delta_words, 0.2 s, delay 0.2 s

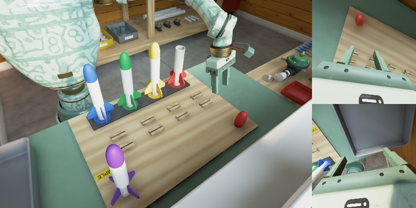R -475 371 253, 0 100 0, -90 0 -43, 110. L 239 444 531, 18 97 -19, -71 0 -70, 57. Base. Camera 620, 1 71 70, 100 -1 0

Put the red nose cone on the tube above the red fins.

R right 0 L right 85 down 47 near 42 tipnear 4 ccw 3 tipright 5 B500500500
